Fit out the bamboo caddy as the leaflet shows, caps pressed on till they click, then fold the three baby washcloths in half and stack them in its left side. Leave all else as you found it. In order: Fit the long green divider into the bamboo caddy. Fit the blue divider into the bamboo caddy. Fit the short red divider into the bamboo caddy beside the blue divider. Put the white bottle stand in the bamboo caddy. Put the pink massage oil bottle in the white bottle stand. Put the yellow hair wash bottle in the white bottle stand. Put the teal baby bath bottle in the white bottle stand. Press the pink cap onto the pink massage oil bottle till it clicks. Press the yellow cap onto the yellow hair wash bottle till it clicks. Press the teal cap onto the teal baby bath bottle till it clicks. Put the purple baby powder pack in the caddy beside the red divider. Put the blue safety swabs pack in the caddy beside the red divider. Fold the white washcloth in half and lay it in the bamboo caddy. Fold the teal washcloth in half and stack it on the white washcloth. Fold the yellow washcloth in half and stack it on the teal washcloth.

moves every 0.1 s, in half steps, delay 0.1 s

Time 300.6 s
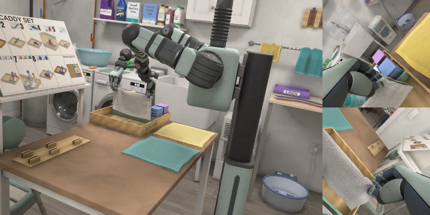C515 R445580620500600499459499409000t515536603i520549606m504548605r491536547e509499624 L490580600500600500460500409000t511463602i517452605m502452604r490456603e474507513

hold
hold
L500498496
R503496495 L501498494
hold
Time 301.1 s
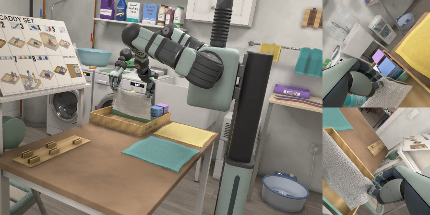C515 R445580620500600499459499409000t515536603i520549606m504548605r491536547e509499624 L490580600500600500460500409000t511463602i517452605m502452604r490456603e474507513

hold
R502498497
hold
hold
hold
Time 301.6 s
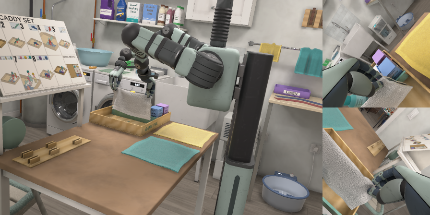C515 R445580619500600499459499409000t515536603i520549606m504548605r491536547e509499624 L490580599500600500460500409000t511463602i517452605m502452604r490456603e474507512

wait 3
R504502498 L503502499
R503506499500498500500 L504506500
R504508500 L503508502
R503510502 L504512505500498500500
R505514503502498501500 L506514506
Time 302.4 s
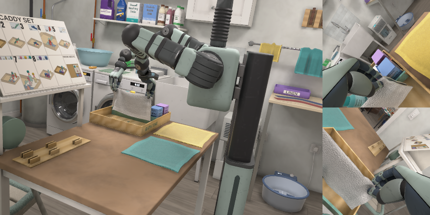C515 R445581620500600499460499408000t515536603i520549606m504548605r491536547e509500624 L491581600500600500460500409000t511463602i517452605m502452604r490456603e474508513

R505516503 L507514504
R505516503 L507516504
R507514504503500499500 L506516506503500499500
R507514504 L505516508
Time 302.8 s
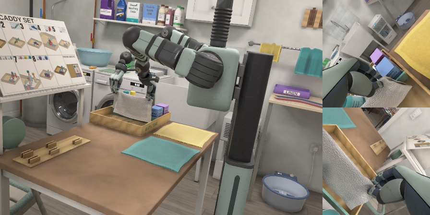C515 R446585621500600500461499408000t515536603i520549606m504548605r491536547e508502625 L492585602501600500460500408000t511463602i517452605m502452604r490456603e475510515

R507516504503500499500 L504516505503498499500
R506516506503500499500 L506516506
R506514506504500498500 L507516504503500499500
R503514499504500498500 L504514498505500499500
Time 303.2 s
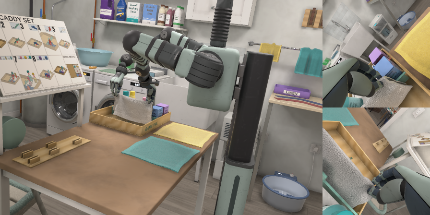C515 R447589623500600501461501408000t515536603i520549606m504548605r491536547e508504625 L492588604501600501461502408000t511463602i517452605m502452604r490456603e475513517

R499514490504500498500 L497512489505500499500
R496510484505500499500 L494512483505500499500
R495506481505500499500 L495508481505500499500
R494506478505500499500 L495506481504500498500e486516480
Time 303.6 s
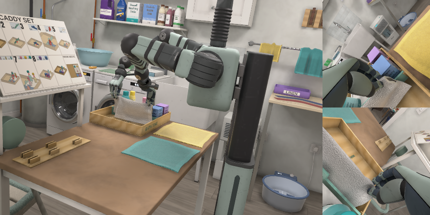C515 R446592622502600504461505408000t515536603i520549605m504547605r491536547e506505623 L492592603502600505461505408000t511463602i517452605m502452604r490456603e473516515

R494506478505500499500 L495508481504500498500
R495508481 L495508481504500498500
R495508481503500499500 L494508483503500499500
R497508482503500499500 L494510483503500499500
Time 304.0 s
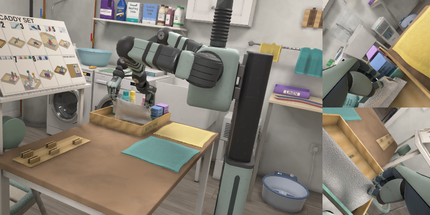C515 R445594618503600508461508408000t515536603i520549605m504547605r491536547e503504619 L490594599504600508461509408000t511463602i517452605m502452604r490456603e470519510

R497508482503500499500 L495510481503500499500
R495510481503500499500 L495510481504500498500
R494510483504500498500 L494510483504500498500
R494508483 L494510483503500499500
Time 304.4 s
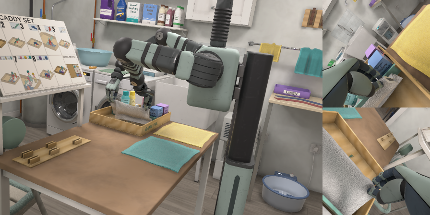C515 R443596615504599510461510408000t515536603i520549605m504547605r491536547e501505617 L489596596505599510461511409000t511463602i517452605m502452604r490456603e468520506

R495508481503500499500 L494508483504500500500i499522489
R497510482 L496510484
R496510484503500499500 L497512482503500499500
R496510484 L496512484
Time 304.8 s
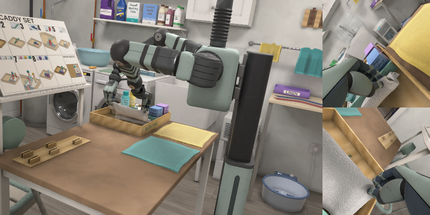C515 R442599612505599512461513409000t515536603i520549605m504547605r491536547e499506614 L487599593505599512461514409000t511463602i518452605m502452604r490456603e466522503

R496512484503500499500 L496512484501500498500
R496512484 L496512484501500498500
R496512484503500499500 L496512484503500499500
R498512485 L495512485
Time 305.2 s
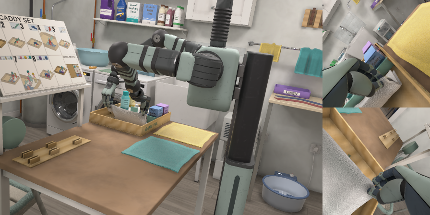C515 R440602609506599513461514409000t515536603i520549605m504547605r491536547e498508612 L486602590506599514461515409000t511463602i519452605m502452604r490456603e465524500

R496512484503500499500 L496512484503500499500
R496510484 L496512484
R496510484 L496512486
R496512486 L496512486
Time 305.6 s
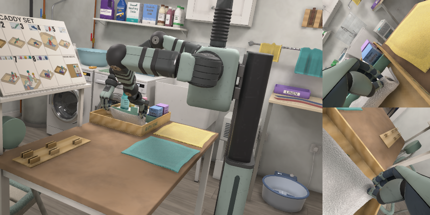C515 R439605606507599515461516409000t515536603i520549605m504547605r491536547e496510609 L485605587507599515461517409000t511463602i519452605m502452604r490456603e464526497

R496514486 L496514486
R496514486 L496514486e498516487
R498512485 L496514486
R498512485 L496512486
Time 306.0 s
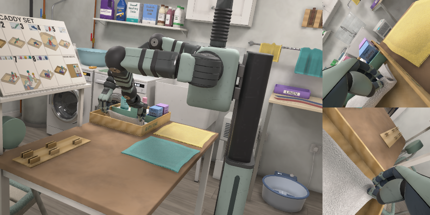C515 R438608603507599515461516409000t515536603i520549605m504547605r491536547e495513608 L484608584507599515461517409000t511463602i519452605m502452604r490456603e464528495

R496512486 L496512486
R497512489 L496514486
R499510490 L497512489
R499508490 L499508490
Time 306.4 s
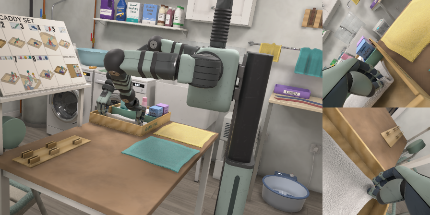C515 R437611601507599515461516409000t515536603i520549605m504548605r491536547e494516607 L482611581507599515461517409000t511463602i519452605m502452604r490456603e463530493

R501506491 L500506493
R501502494
hold
L501498498
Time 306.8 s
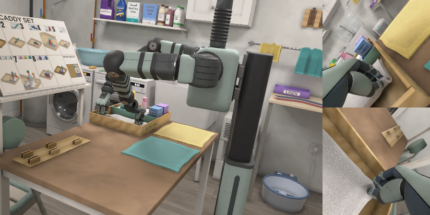C515 R436613599507599515461516409000t515536603i520549605m504548605r491536547e493517606 L482613580507599515461517409000t511463602i519452605m502452604r490456603e463531492

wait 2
R500500496 L500500496
R500502493 L500502493
R501504491 L499504490501500498500
R501502491t503531480i496480491m500483489 L499504490i497521490
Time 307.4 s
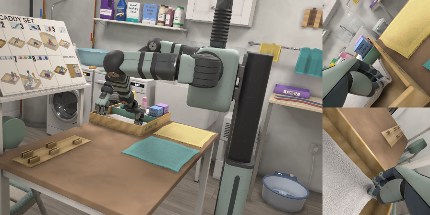C515 R436613599507599515461516409000t515536603i520549605m504548605r491536547e493518606 L482613580506599515461517409000t511463602i519452605m502452604r490456603e463531492

R501500494t501522488i498487494m500489493r501499502 Lt505480489i498514494m501505497r499497500
Rt499501498i499500498m501502498r501498505 Lt502501499i498499499m501496500r500493499
Rt497486502i499509500m501511500r500499506 Lt501516502i499490500m501490501r500486499
Rt497483502i499510500m501512500r500499507 Lt502519502i499488500m501490501
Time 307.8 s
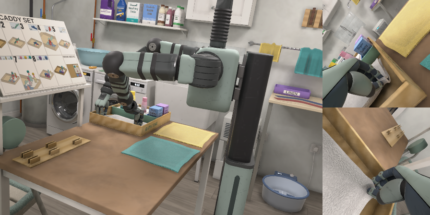C515 R436614598507599515461516409002t515535603i520550605m505549605r492535549e493518605 L481614579507599516461517409000t511464602i519451605m503450604r489453603e463532491

Rt497482501i500510500m501512500 Lt501518502i500489501m500492501r500491500
R501496491502498501500t499491500i500504500m500511500 Lt500508501i500496500m500497500
Rt500498500m500510501 Lt500501500
R498494487500498500500m500511501 Lt500499500
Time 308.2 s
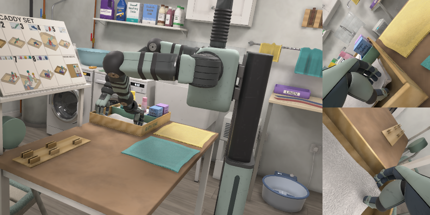C515 R436614599507599515461517410028t512517604i520561605m505556604r492534555e493518606 L481614579507599515461517409030t513482604i518440605m503440605r489440602e463532491

R499490486t500500501i500501500m501513501 L500492496t500501500i500498500m500498500r500498500
R498482485t500499500 L500486496i500498500
R496474486t500497500i500504500m500513500 L500478493t500504500i500496500m500496500r500496500
R496466486t500499499i500501500m500510500 L500472493t500501500i500499500m500499500r500498500
